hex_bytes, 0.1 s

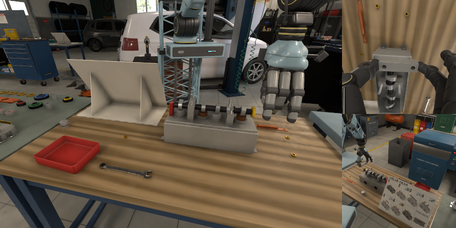R 310 207 481, -1 100 1, -22 1 -98, 75, tips 0 -51 176, 30 94 176, 0 47 178, -30 95 176. Base. Camera 394, 0 47 88, 100 0 0

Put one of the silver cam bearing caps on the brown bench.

88081D85E80280480F99C800800800800800800800800800800800800800800800
